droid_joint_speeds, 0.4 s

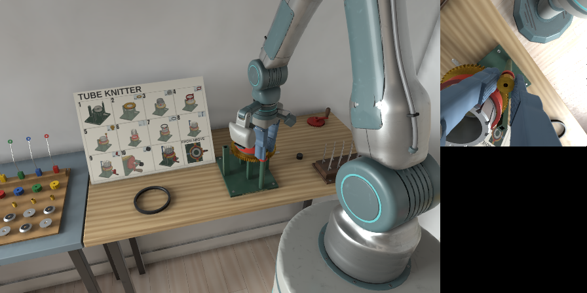R joints -28 19 133 1 28 -25, 366 179 152, -1 1 -100, -78 62 1, 23. Torso joints 187. Base. Camera -371 258 727, 80 4 -60, 4 -100 -3

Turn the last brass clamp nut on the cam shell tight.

[0.00, 0.02, -0.05, 0.00, 0.01, 1.67, 1.00, 0.000, 0.000, 0.000, 0.000]
